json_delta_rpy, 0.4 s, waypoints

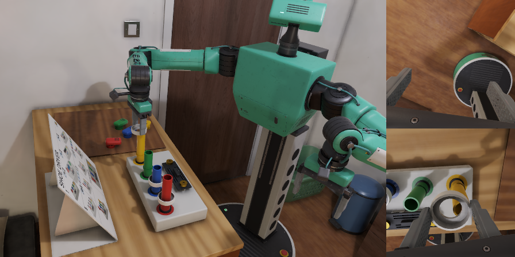R 558 -257 229, -2 -1 -100, -22 -98 2, 56. L 454 397 280, 0 0 -100, 0 -100 0, 110. Base. Camera 1187 579 833, -65 -58 -49, -71 70 11

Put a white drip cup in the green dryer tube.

{"right": {"position": {"x": 10.8, "y": 71.3, "z": -26.3}, "rotation": {"roll": 0.2, "pitch": -0.6, "yaw": 0.5}, "grip": 0.47}, "left": {"position": {"x": -0.1, "y": 0.5, "z": -0.3}, "rotation": {"roll": -0.1, "pitch": 0.0, "yaw": 0.0}}, "base": {"forward": -0.1, "left": 0.0, "turn_left": 0.0}}
